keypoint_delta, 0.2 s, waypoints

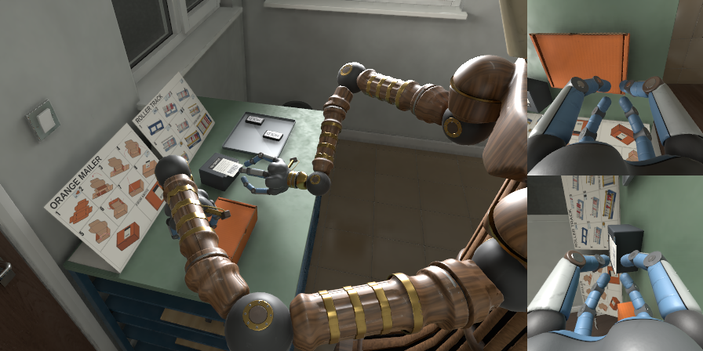R -77 878 996, -87 19 45, -21 69 -69, 35, tips 0 -27 179, 27 0 179, 0 27 179, -27 0 179. L -203 821 663, 6 99 16, 45 12 -89, 29, tips 0 24 179, 24 0 179, 0 -24 179, -24 0 179. Base. Camera 1783, -1 67 74, 100 2 0

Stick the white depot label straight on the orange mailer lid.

R489515505502484503497491499t500500500i501500500m500500500r500500500 L500500500502500496498499504i500500500m500500500r500500500 B500500500
